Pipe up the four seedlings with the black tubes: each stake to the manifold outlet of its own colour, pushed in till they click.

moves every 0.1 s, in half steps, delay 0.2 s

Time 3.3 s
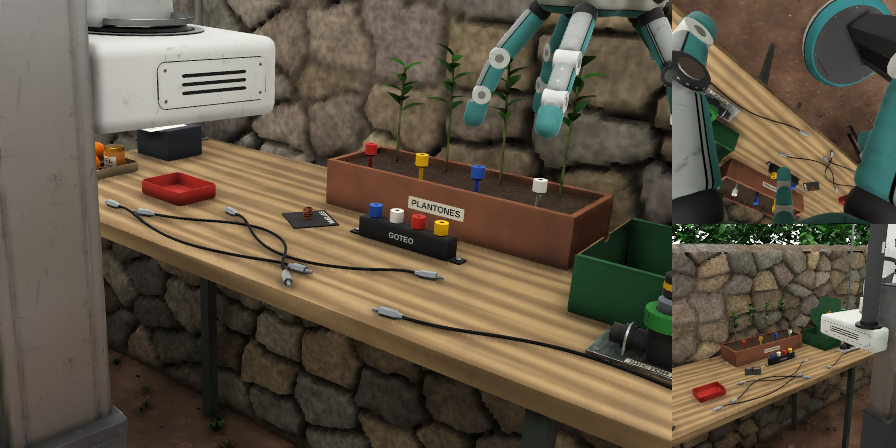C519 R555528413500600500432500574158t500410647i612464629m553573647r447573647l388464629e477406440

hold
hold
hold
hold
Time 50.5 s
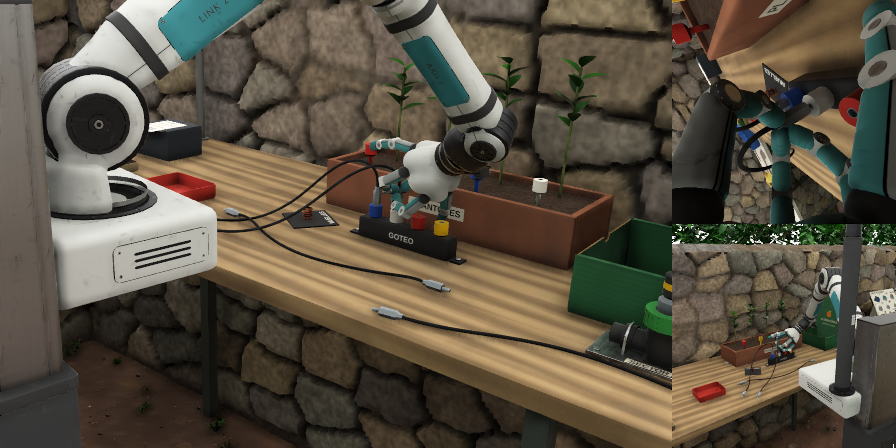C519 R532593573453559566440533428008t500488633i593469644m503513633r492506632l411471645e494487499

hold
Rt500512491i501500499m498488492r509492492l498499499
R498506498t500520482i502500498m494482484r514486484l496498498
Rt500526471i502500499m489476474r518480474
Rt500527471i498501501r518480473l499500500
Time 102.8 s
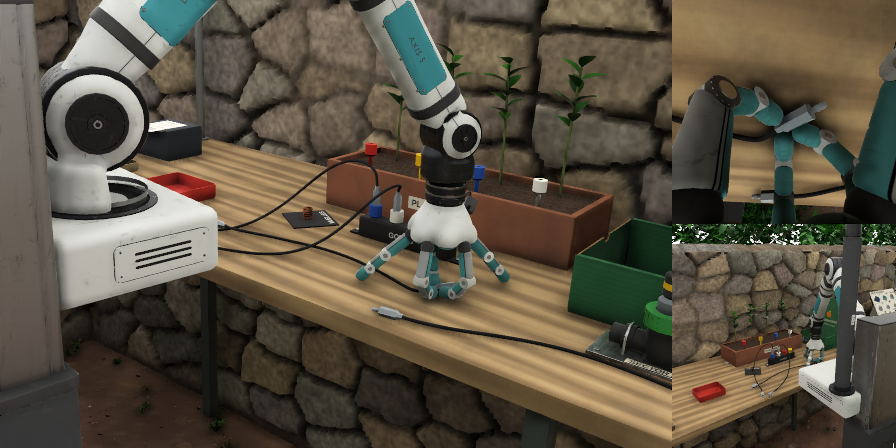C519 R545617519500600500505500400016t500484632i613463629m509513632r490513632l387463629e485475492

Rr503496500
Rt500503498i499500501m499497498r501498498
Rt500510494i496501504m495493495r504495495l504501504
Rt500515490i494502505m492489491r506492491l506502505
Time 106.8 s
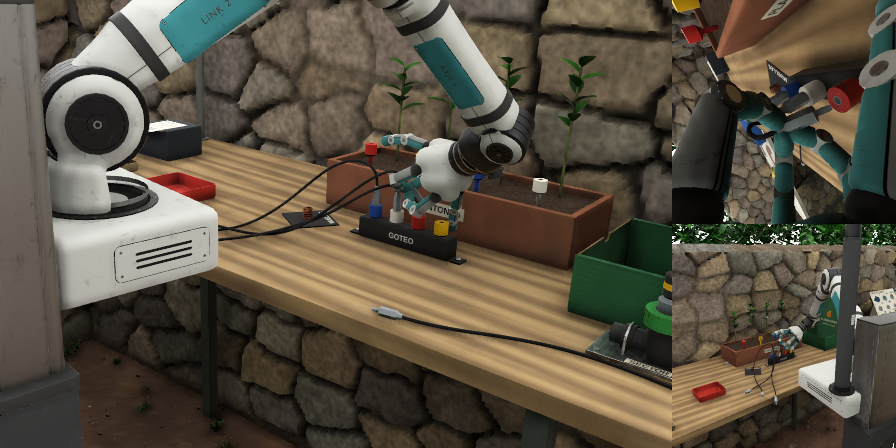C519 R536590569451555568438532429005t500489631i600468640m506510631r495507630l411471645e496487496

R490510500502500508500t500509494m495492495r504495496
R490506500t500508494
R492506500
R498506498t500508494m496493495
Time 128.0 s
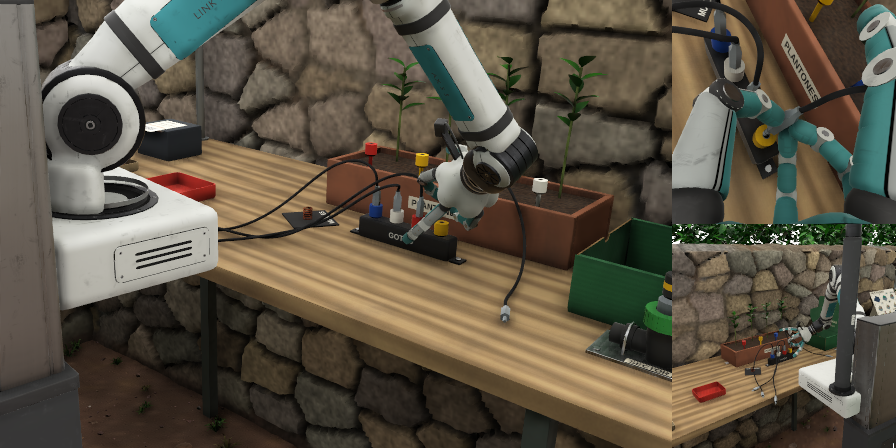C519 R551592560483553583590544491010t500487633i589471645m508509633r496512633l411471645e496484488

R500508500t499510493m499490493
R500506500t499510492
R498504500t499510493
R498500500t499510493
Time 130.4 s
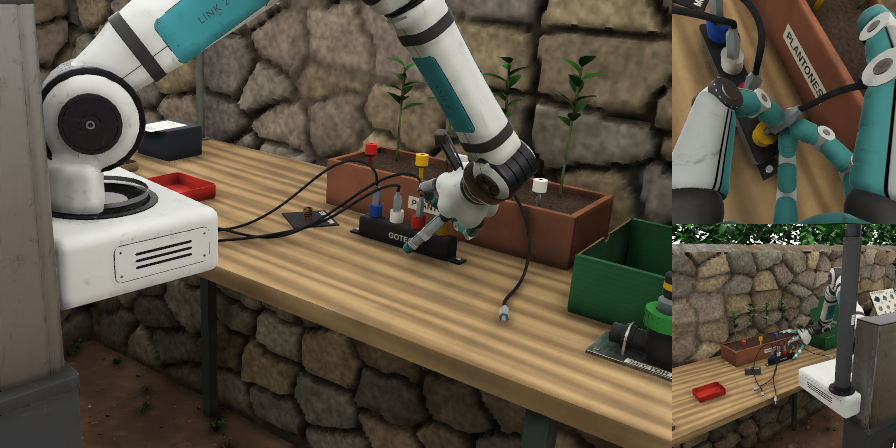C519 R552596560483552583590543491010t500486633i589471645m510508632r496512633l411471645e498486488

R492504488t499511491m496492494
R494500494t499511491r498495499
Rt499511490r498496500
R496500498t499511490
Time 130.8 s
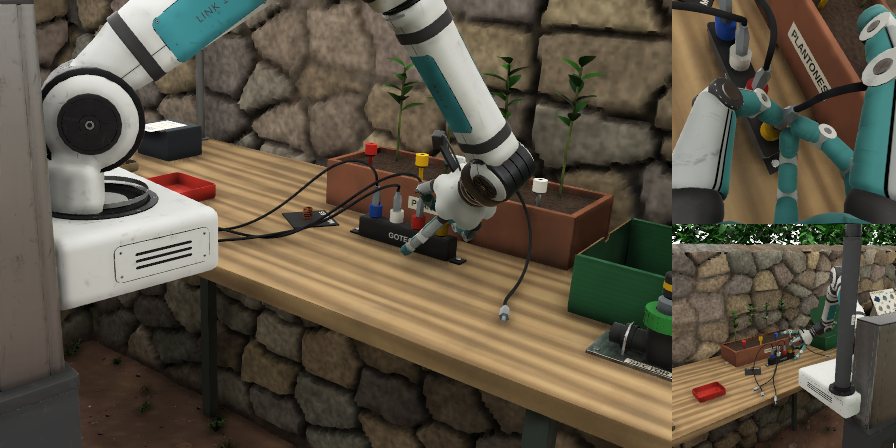C519 R551596558483552583590543491010t500486634i589471645m512506631r497511631l411471645e498485487

Rt500511492m491497496r500493496
hold
hold
hold
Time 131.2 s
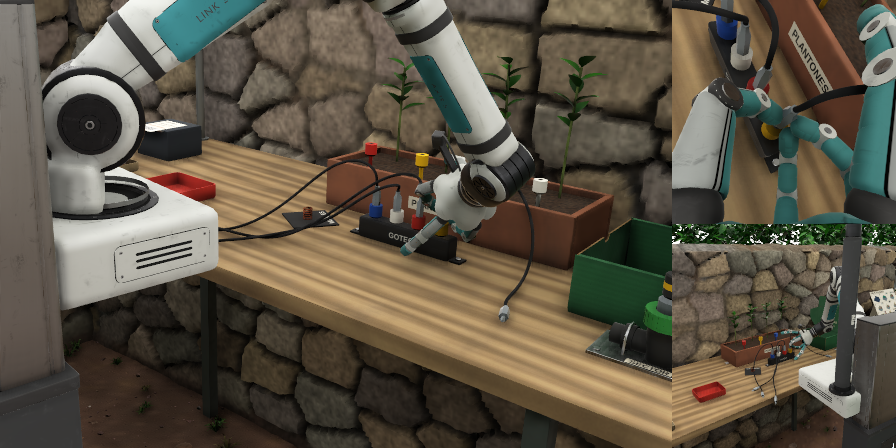C519 R551596558483553583590543491010t500486634i589471645m512506632r497511632l411471645e498485487

hold
hold
hold
R494506500m494494495
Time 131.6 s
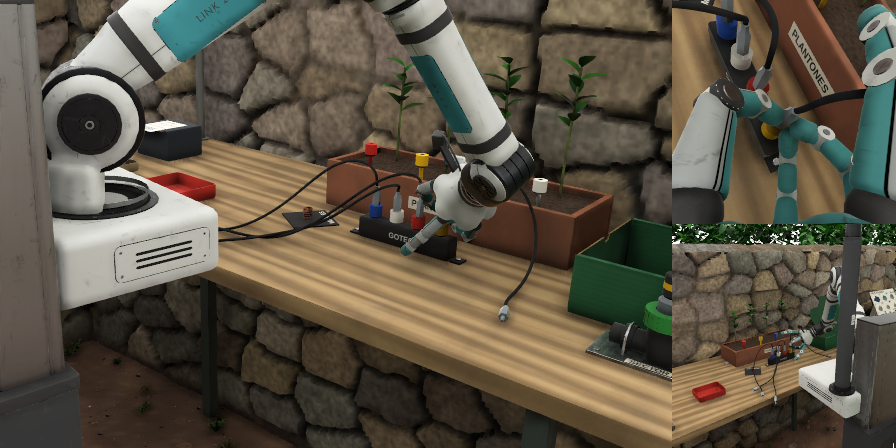C519 R551596557483553583590543491009t500486634i589471645m510508632r497511631l411471645e498485487

R494510500
R496510500
hold
Rm493494494r501498499
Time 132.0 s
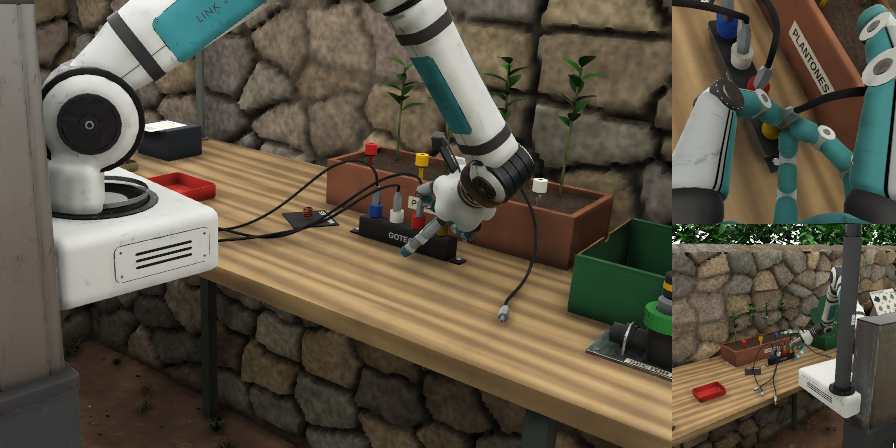C519 R551597557483552584590543491009t500486635i589471645m510508632r497511631l411471645e498486487

Rt500510491m493493493r501501501
hold
Rr501502502
hold
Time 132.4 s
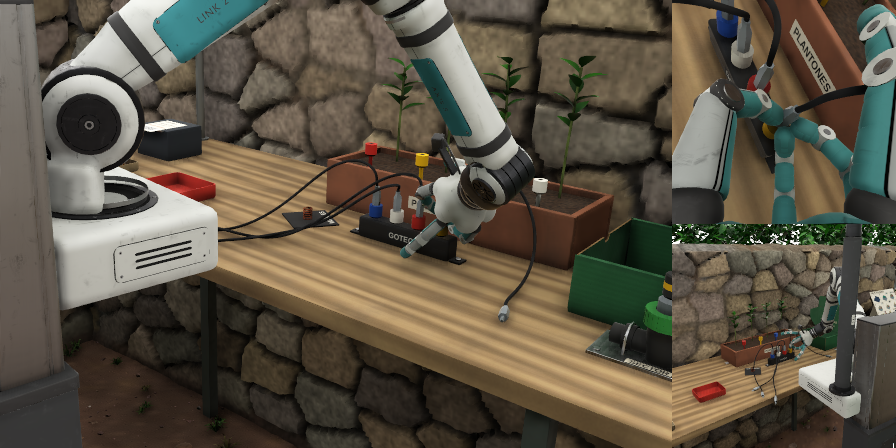C519 R551597558483552584590543491007t500487635i589471645m510508632r496506628l411471645e498486487

Rt500506495m496495496
R496500500t500501499m499499499r500500501
Rt500499500m500501500r499500500
Rm500501500r499501500
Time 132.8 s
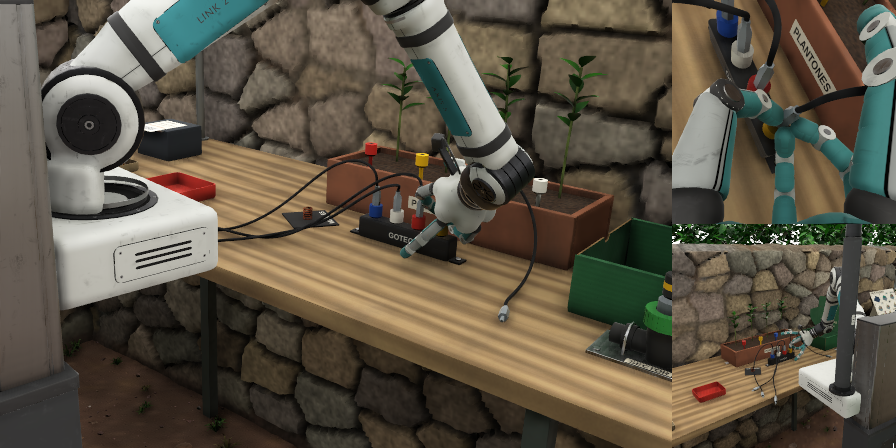C519 R551597557483552583590543491007t500487634i589471645m510508632r496506628l411471645e498486487

Rt500498500m500501500
R498496500m501501500r499502500
R498490502t500496500m503504500r497504500
R498484506t500496499i510497494m503506500r496505502l489497494
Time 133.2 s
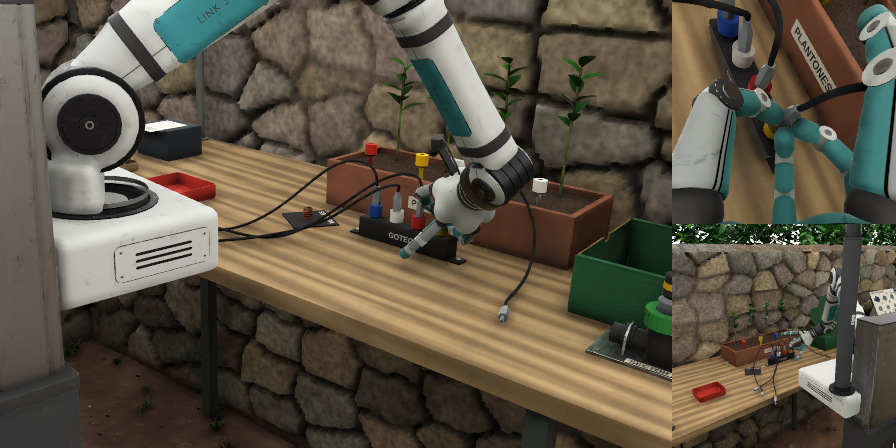C519 R550598558483553583590544491009t500486634i589471645m511509633r496507629l411471645e498486487

R498480508500498500500t500497499i516495491m501505500r496505503l484495491
R498482508t500499499m498502500r496505504l483494489
R500486508i511497492r497504504l488496491
R498492506502500500500t500501499i509497492m498500500r498504503l492498493
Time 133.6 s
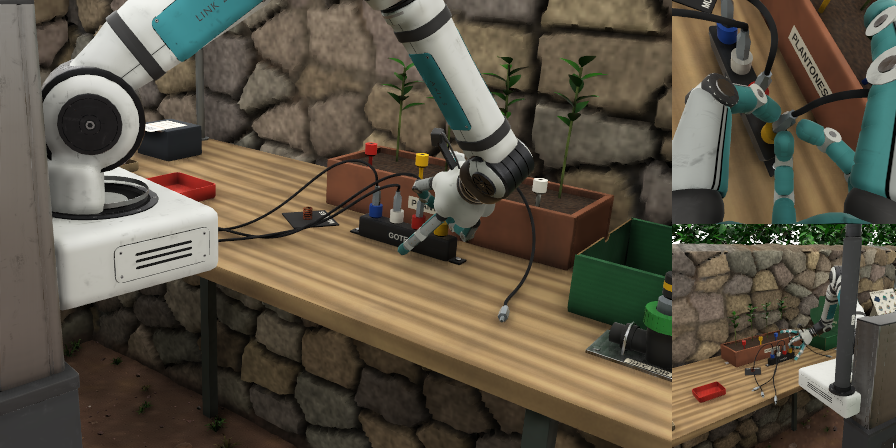C519 R550595559483553583590544491019t500481634i597468641m513514632r492511630l402468641e497485488

Ri508498494r499504503l494498495
hold
Ri503499498r500503503l498499498
R498500504500500500500t500497500m502503500r498506504
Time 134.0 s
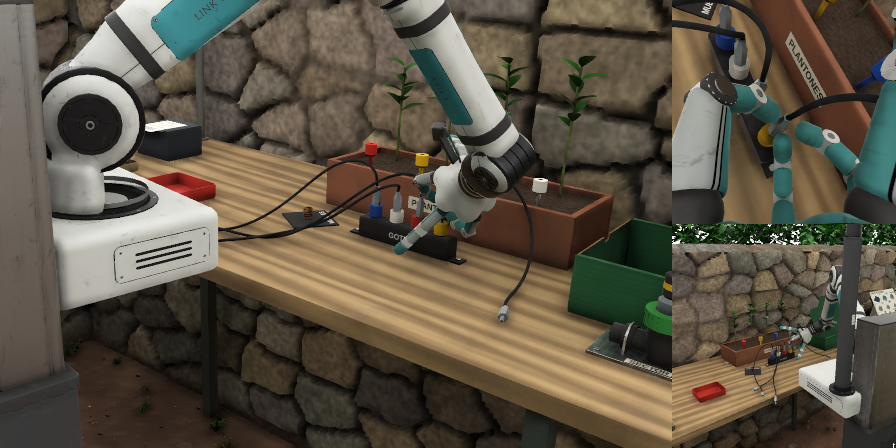C519 R550593559482552583590544491021t500482633i610464631m511514632r488514631l390464631e497484488

R496500504498504498500t500495500m503504500r497509504
R496500506496508494500r497509504l497499497
R494500508496510490500r497508503
R494500504494512490500
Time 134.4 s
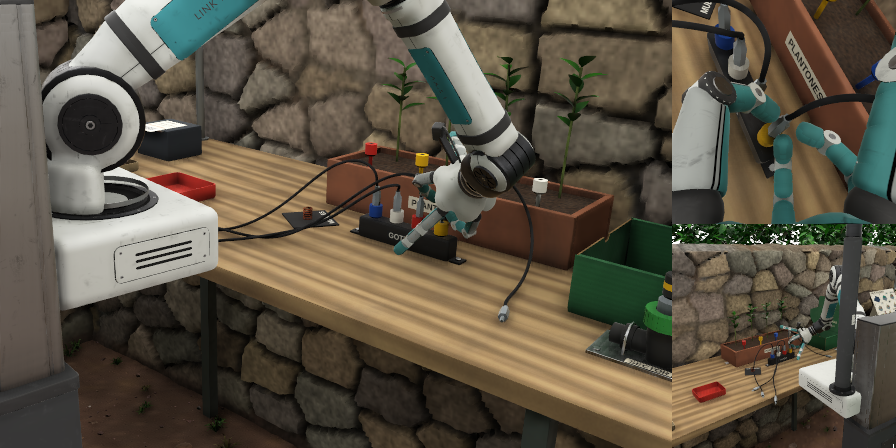C519 R551593559483553583590544491023t500481633i613463629m511516632r488515632l389464631e496484488

R496498502494512490500r500498499l498499498
R496498502496510492500r501496498
R496500502496510492500r502495498l499500499
R496500500496508494500
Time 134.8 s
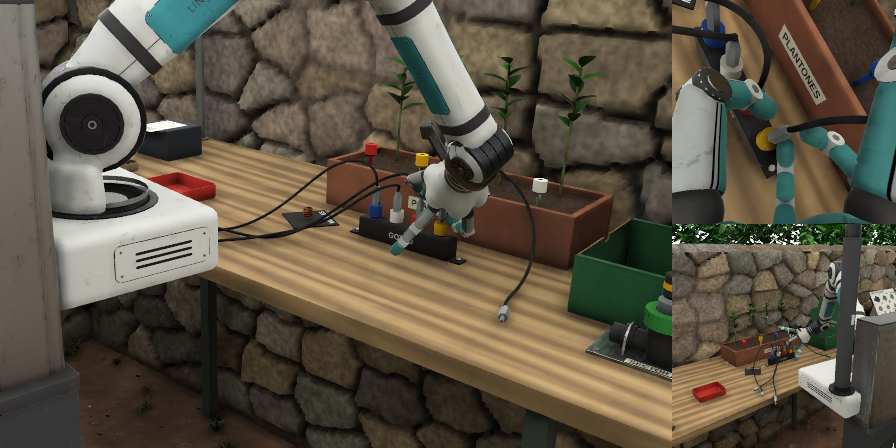C519 R550594561495557582591536481033t500477633i613463629m513518633r485523635l388463630e492479489

Rr501496498
Rr501496498
hold
Rr500496498
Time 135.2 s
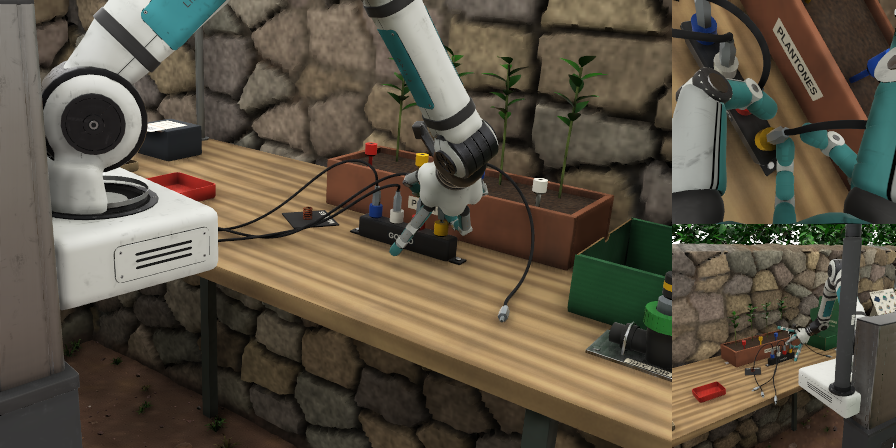C519 R550594561501559581591532475031t500477633i613463629m513518633r486521634l389464630e489477489

Rt500503500m498498500r500498499
R496498498t500505500m497496500
R496498496t500505500
R496498496502502498500t500505500m497496500
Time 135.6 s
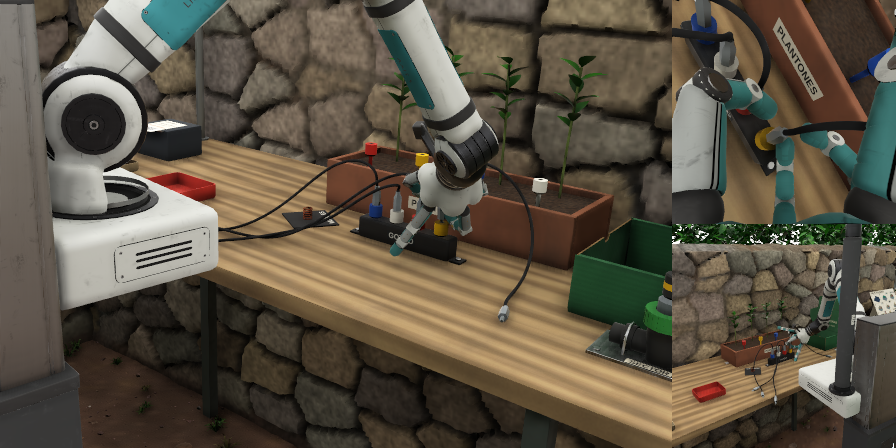C519 R550594561501559581592532475030t500477633i613463629m513518633r487520633l389464631e489477489

R496498496t500505500m497496500r499498499
R496498496500500500500t500505500m497496500
Rt500505500m497496500
Rt500505500m497496500
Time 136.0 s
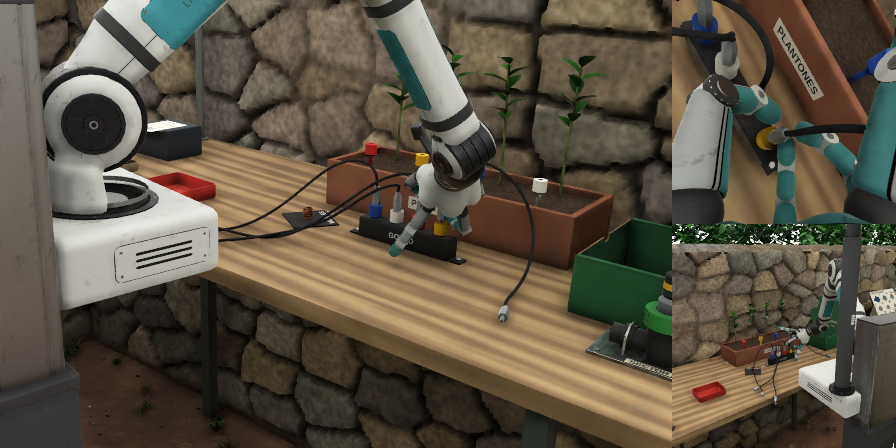C519 R549594561502559581592531475023t500483633i613463629m510514633r488521633l389464631e489477489

Rt500505500m497496500
Rt500505500m497495500
Rt500505500m500500499
R498498498t500501499m499498498r499496499
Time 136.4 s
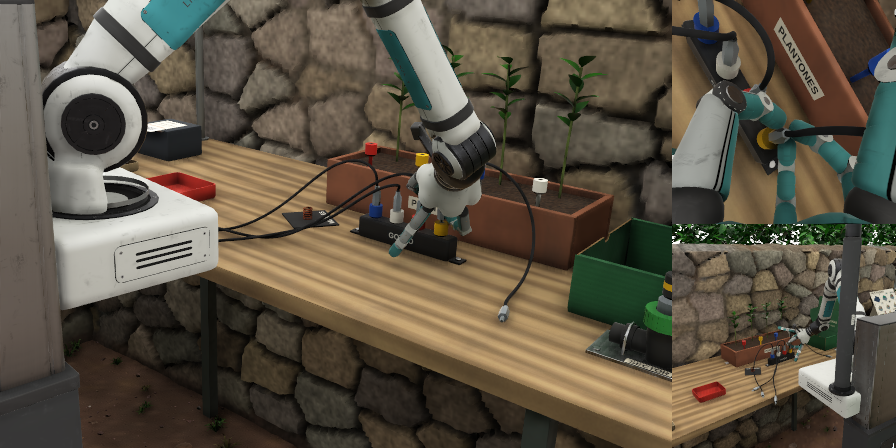C519 R549594561502559581592531475015t500490633i613463629m507510633r488521633l389464631e489477489

Rt500503496i498501502m497496495r501493497l501500500
Rt500506493i495502505m494493493r503491494l504501503
Rt500507493i493502506r504491494l506502505
Ri493502506l506502504
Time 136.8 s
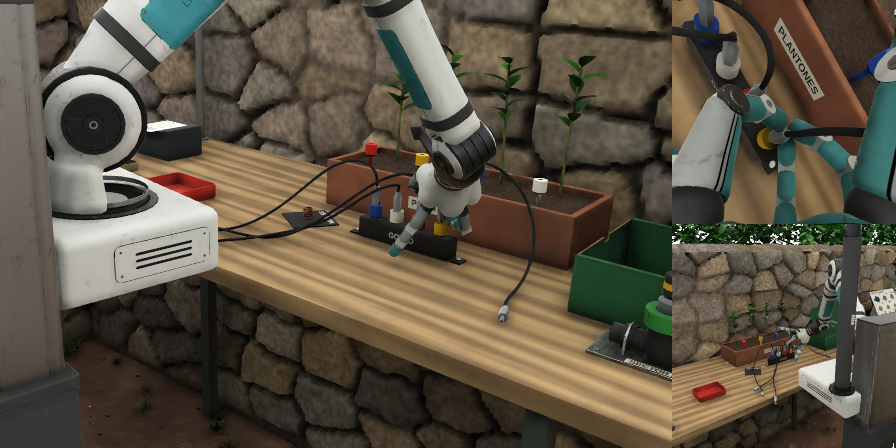C519 R549594561502559581592531475013t500492633i613463629m507509633r488521633l389464631e489477489

Rt500506496i494502505m496494496r502492497l503501503
Rt500506496i494502505l502501501
Rr501493497
Ri496501503l501501501
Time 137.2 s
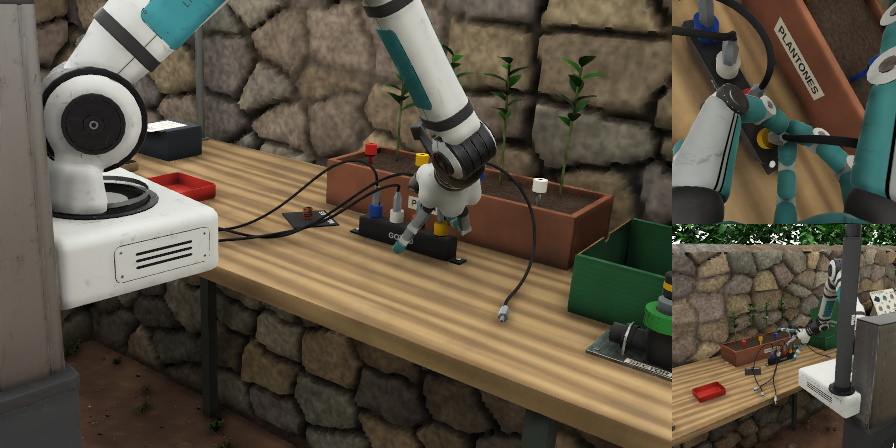C519 R549594561502559581592531475010t500493631i605466636m505508632r490519632l400467640e489477489

Rl505502503
hold
Rm496496496r501494497l502500501
R498498498t500502498m498498498r500497499l497499498
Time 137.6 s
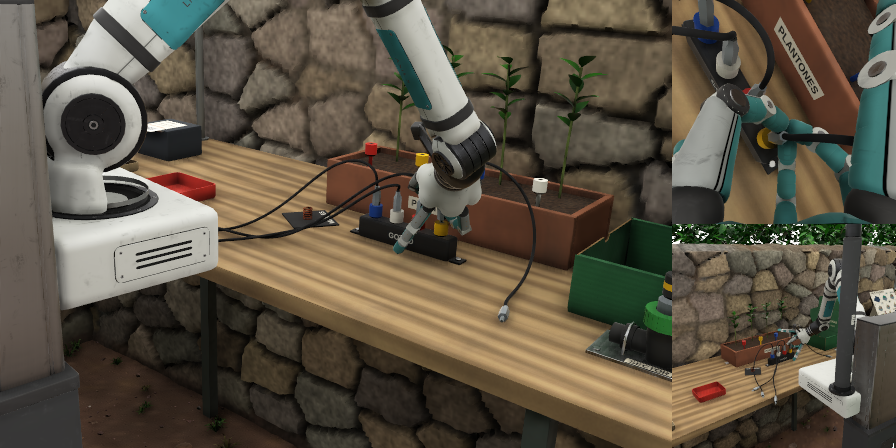C519 R549594561502559581592531475010t500493632i600467640m505507632r490519632l401468640e489477489

Rt500499500i501500500m501500500r500501500l495499497
R498498496l497499498
Rt500499500m500501500r499501500
R498498496m500501499
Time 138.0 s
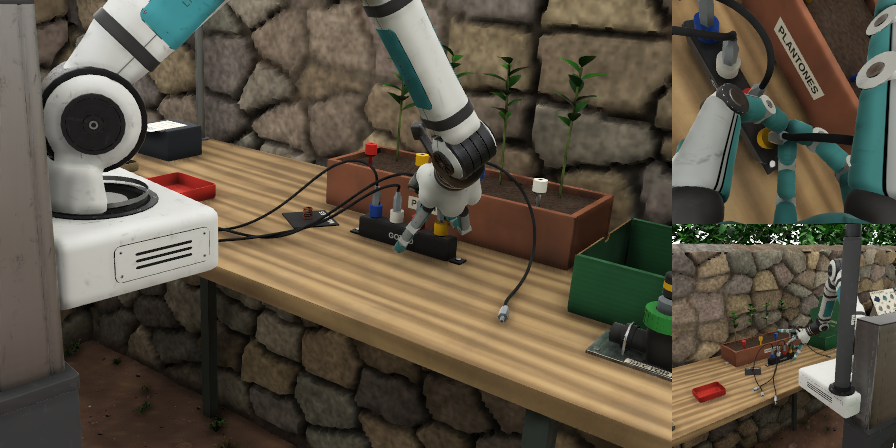C519 R549594561502559581592531475010t500492632i600467640m505508632r490519632l403468641e489477489

R498498494t500498499m501502499r498502500
Rt500493499i504499497m504506499r495504500l497499498
Rt500491500i509497493m505508499r493504500l492497494
Ri507497494m505507499r493502500l490497492
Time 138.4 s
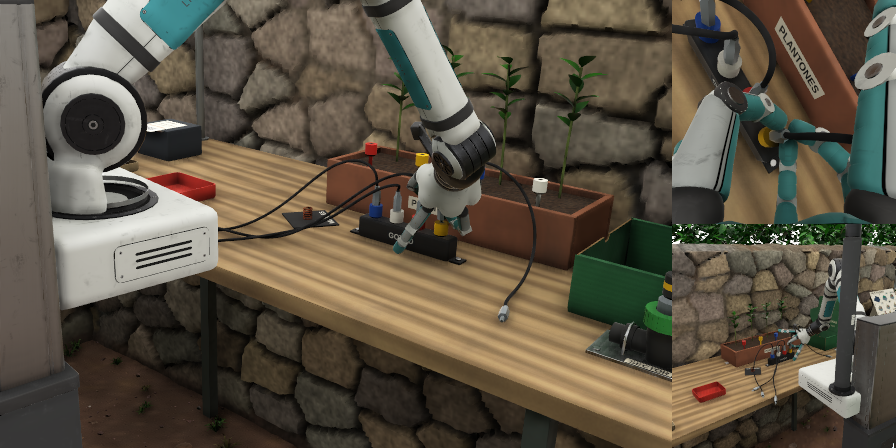C519 R549594560502559581592531475015t500490632i599468640m507510633r490521632l400468640e489477488

R500498498i505498496m502503500r497500500l491497492
Ri505498495m500500501r500498501l494498494
Ri507498494r502497500l496498496
Rr502497500l497499498
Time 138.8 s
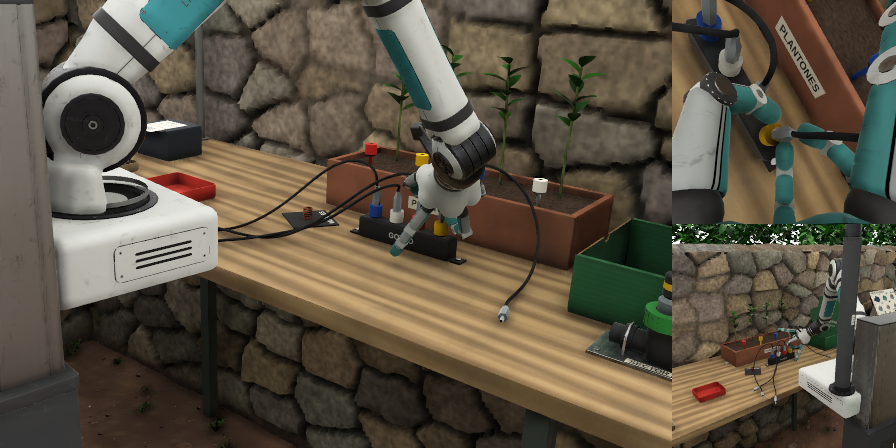C519 R549594560502559581592531475030t500482632i605466636m512516632r483524632l393465634e489477488

Ri504499496r502497499
Rr502497500
hold
Rr501497500
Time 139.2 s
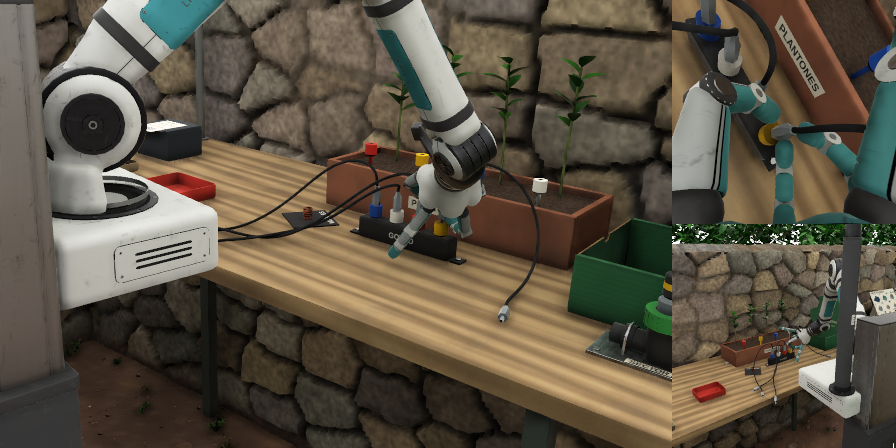C519 R549594560502559581592531475028t500481632i612464630m512516633r484522633l387463629e489477488

hold
hold
Rr500498499
hold
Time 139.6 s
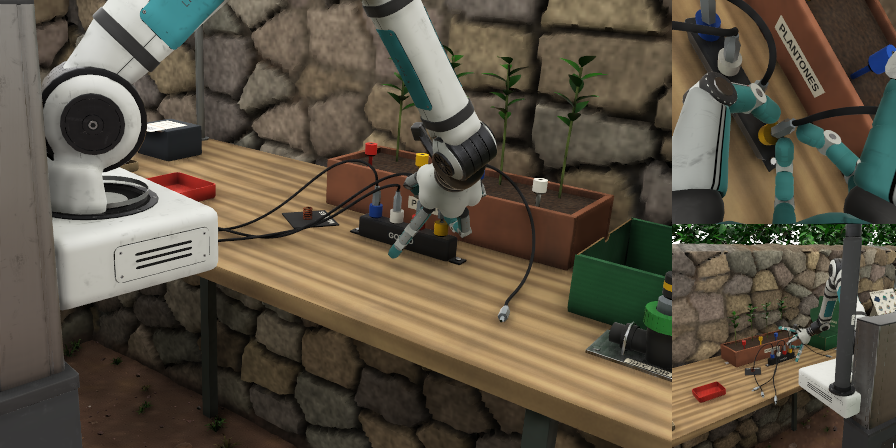C519 R549594560502559581592531475027t500481632i612464629m512516633r486521633l387463629e489477488

Rt500503500m497497500
R500498500t500504500m497496500r500499499
Rt500504501m497496500
Rt500504501m497496500
Rt500505500m500500499
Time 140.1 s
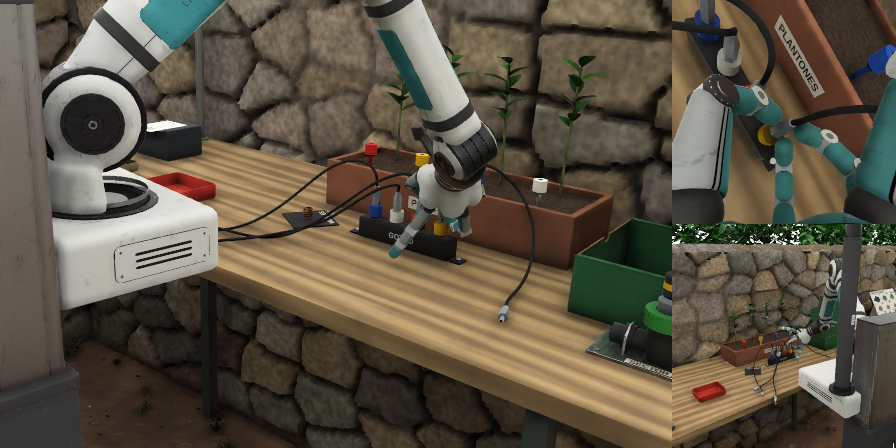C519 R550594560502559581592531475022t500484632i612463629m509513633r486520633l387463629e489477488

Rt500505499m501500499
Rt500506499
R500498498t500501498i500500501m498497498r501499499
Rt500503497i498501503m495494497r503496498l503501503
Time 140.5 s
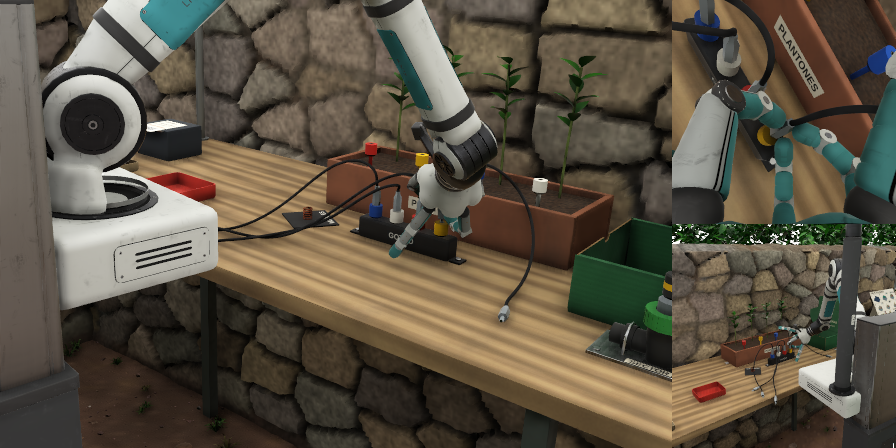C519 R549594560502559581592531475018t500489633i612463629m509513633r486520632l387463629e489477488

Rt500504495i494502505m494492495r504494496l506502506
Rt500503497m496495497r503496498l507502506
Rt500504498i492503507m496495497l507502506
Rt500505497i495502504m496495496l506502505
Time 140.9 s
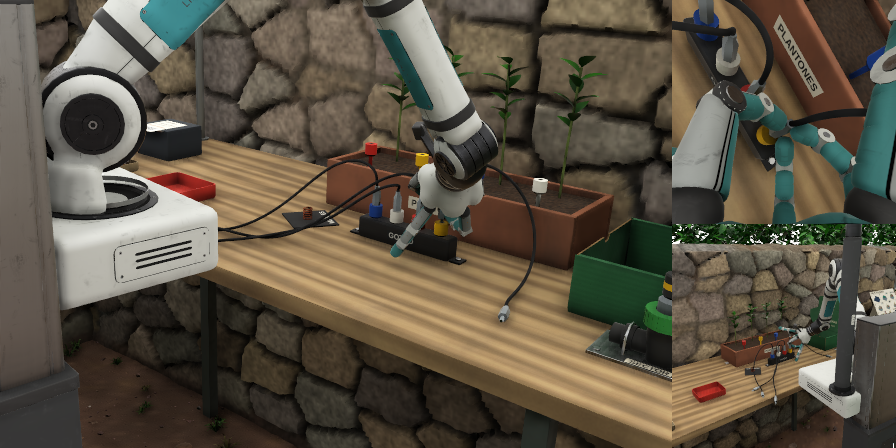C519 R550594560502559581592531475014t500490631i609465633m508511632r488518631l391465633e489477488

R496500498t500511491i499500501m492490491r505492495
R496502494t500519481m487484482r509486488l502501501
Rt500524474i500499500m485480476r512481483l501501501
Rt500525472i498500501m485479476r511482484l501500501
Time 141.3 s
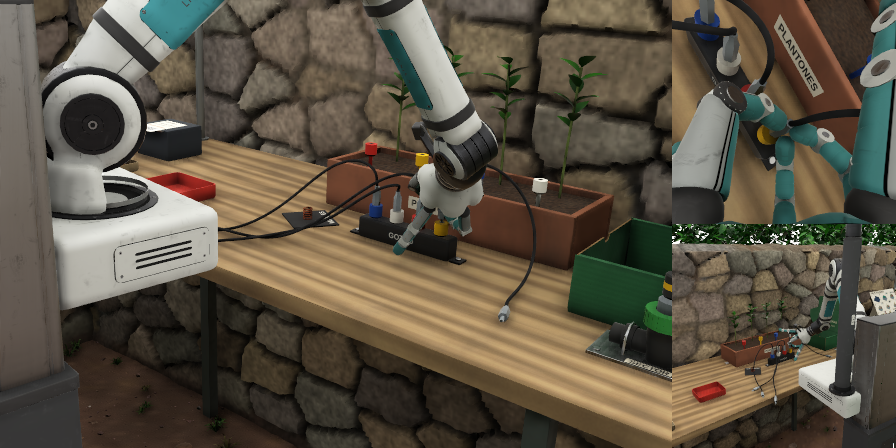C519 R550594559502559581592531475012t500490632i602467638m508510632r490517630l397467638e489477488

Rt500524473m484478475r507490493
Rt500523475i498501501m484475475r502497502l501500500
Ri497502502m484474474r500500506
Rt500522475i495502503r500500504l502501501
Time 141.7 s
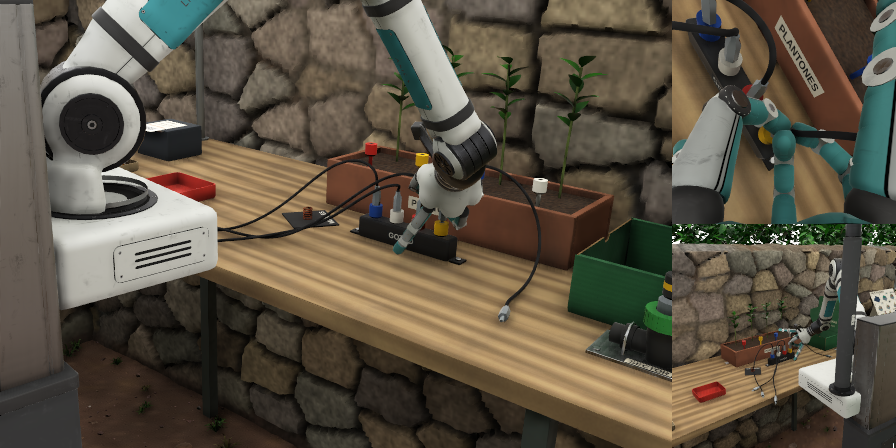C519 R549594559502559581592531475000t500495630i600467639m507513632r501499615l399467639e489477488

R500504496t500522474i495502503m483473473r500499503l505502503
hold
Rt500523473i496501502m483473472r501498502l505502503
hold
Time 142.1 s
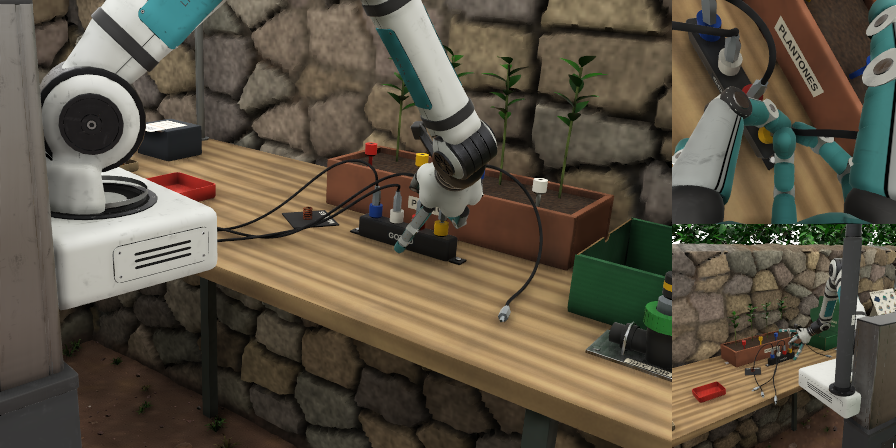C519 R549593559502559581592531475000t500496631i596469642m507513634r501499617l403468641e489477488

Rt500524472i497501501m483472471r501498501l503501501
Ri497501501l503501501
hold
Rt500525471i498501501m482472470l503501501
hold
Ri492502502r501498500
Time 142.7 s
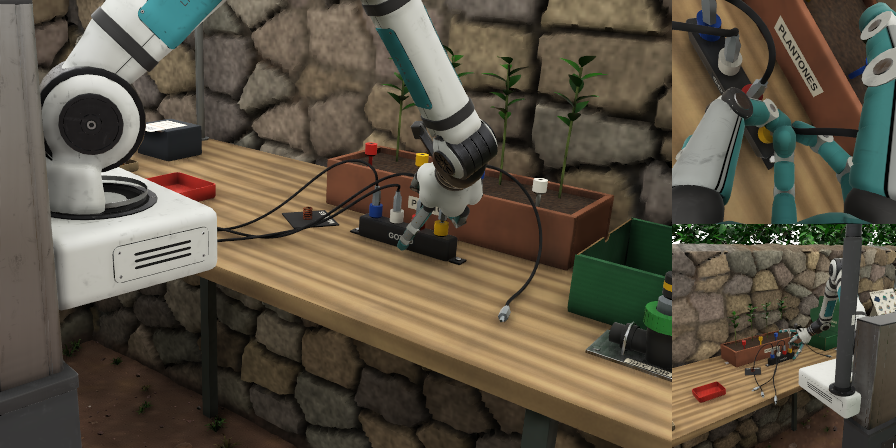C519 R549593559502559581592531475000t500496632i590471644m507512634r502498618l409471644e489477488

Ri484505505m482471469
Ri473509507
Ri476508506
Ri472509503
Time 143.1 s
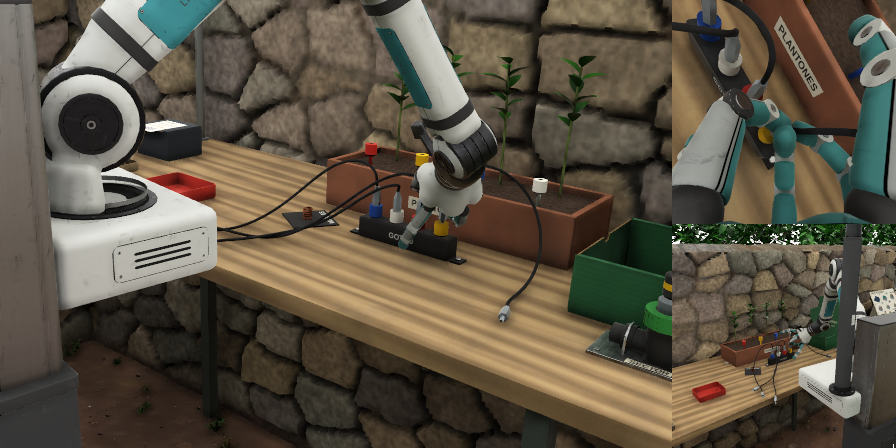C519 R549593559502559581592531475000t500497632i580474648m507513635r502498618l411471645e489476488

Ri474508501
Ri475508499
Ri479507499
Ri480507498
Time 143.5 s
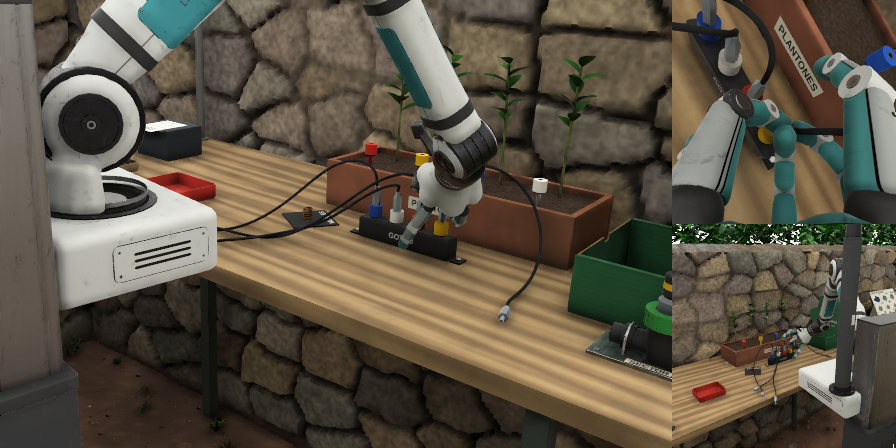C519 R549593559502559581592531475000t500497632i548484652m507512635r502498618l411471645e489476488

Ri481506497
hold
hold
Ri490503497
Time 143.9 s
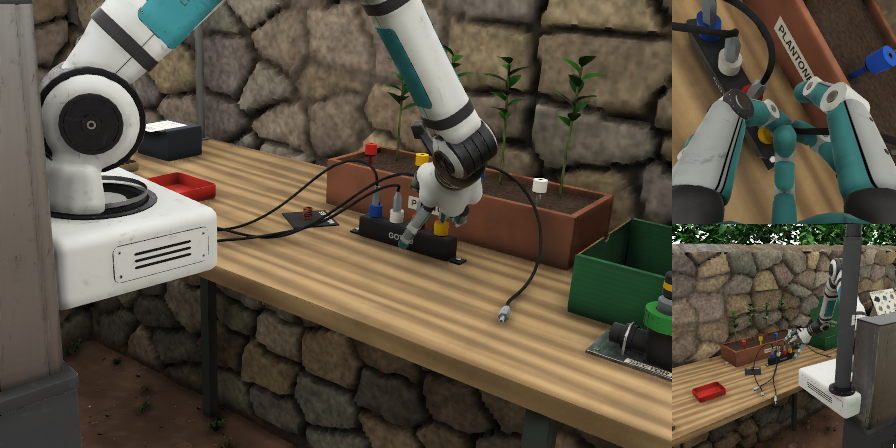C519 R549593559502559581592531475000t500497632i525492650m507512635r502498618l411471645e489476488

Ri481506493
Ri482506492
R498508498m482470467
hold
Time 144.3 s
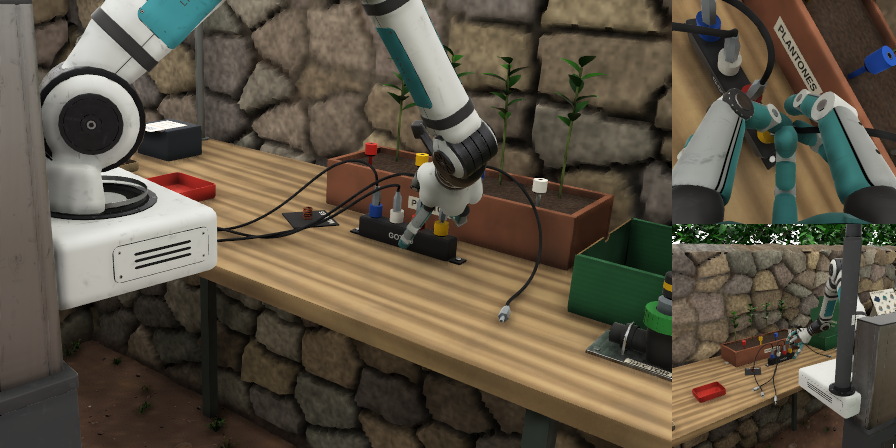C519 R549593559502558581592531475000t500498632i510497646m507513636r503499618l411471645e489476488

hold
Rt500522472
hold
hold
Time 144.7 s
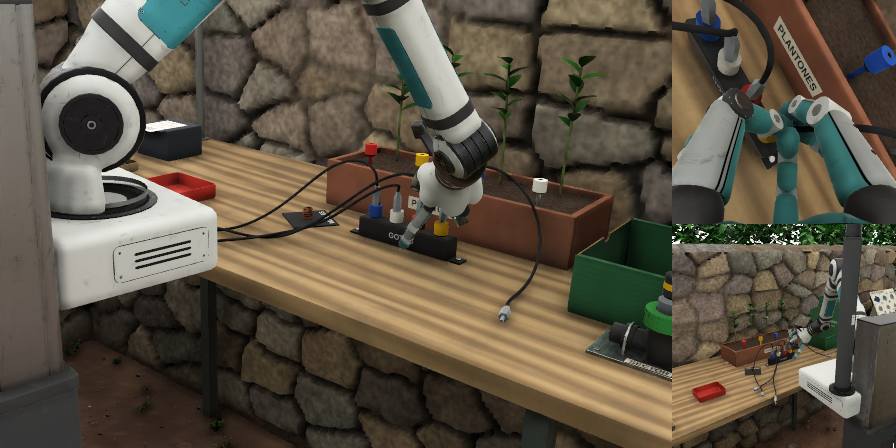C519 R550593559502559581592531475000t500498632i507497645m507513636r504500617l411471645e489476488

R496508500
R494510500
R492510500
R492512500
R494516500
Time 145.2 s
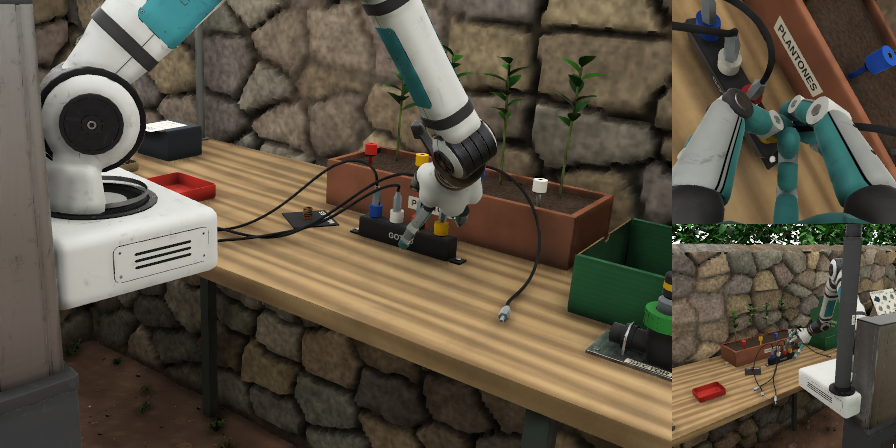C519 R549593559502559581592531475000t500498631i507497645m507512636r504500617l411471645e489476488

R494518500
hold
R496516500
hold
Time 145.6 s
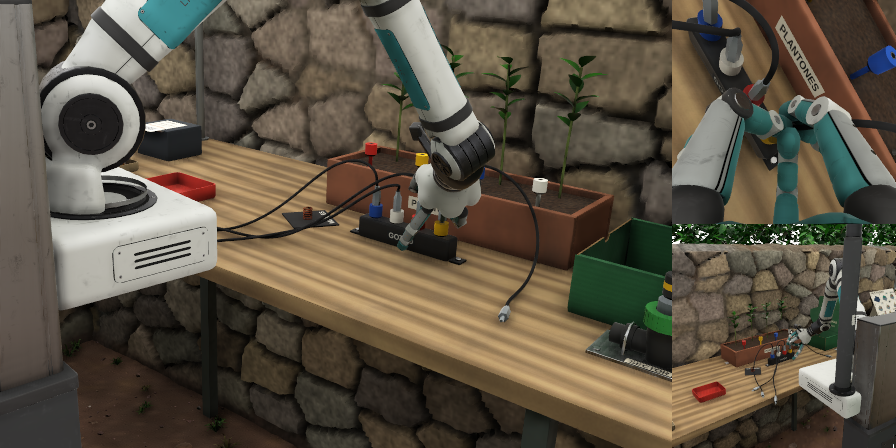C519 R549594559502558581592531475000t500498631i507497645m509512636r504500616l411471645e489477488

hold
R496516500
R496518500
R494522500
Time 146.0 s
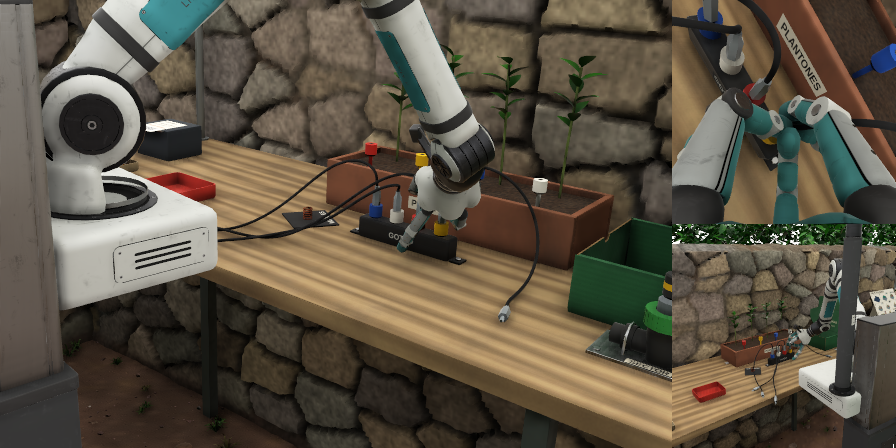C519 R549595559502559581592531475000t500498631i507497645m509512636r504500616l411471645e489477488

R494528500
R494532500
R494534500
hold
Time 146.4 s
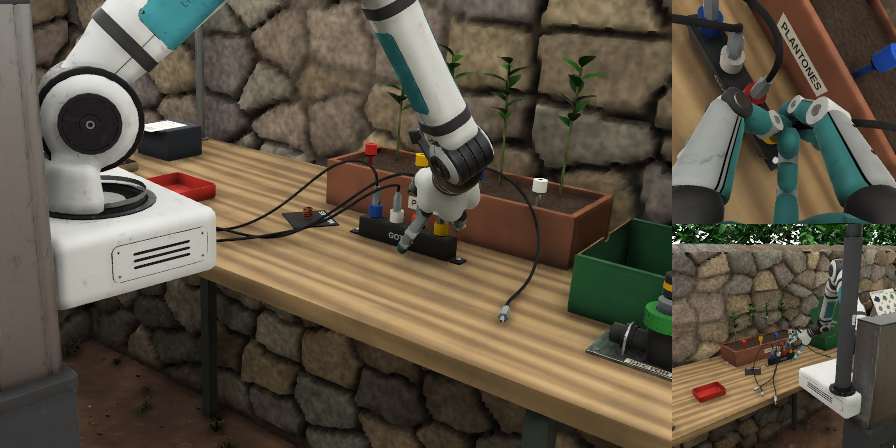C519 R549595559503558581592530475000t500498631i507497645m510511636r504500616l411471645e490477488

Ri491505494
Ri486508490
Ri482510487
Ri482511486
R496528500i482512485
R496520500i487508490
R496512498
